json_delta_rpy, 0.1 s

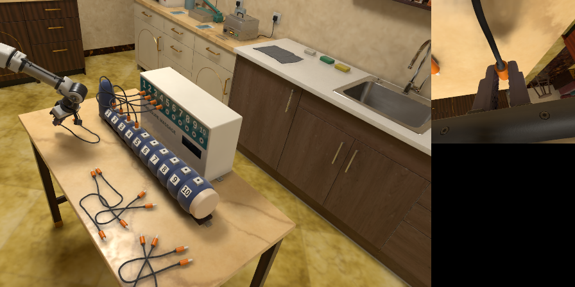R 578 306 857, -30 50 -81, -91 -40 9, 14. Base. Camera 281 -960 1687, 58 56 -59, 75 -64 13

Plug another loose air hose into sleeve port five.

{"arm": {"position": {"x": -0.8, "y": -9.5, "z": 13.2}, "rotation": {"roll": -1.5, "pitch": 3.1, "yaw": -7.1}, "grip": 0.00}}
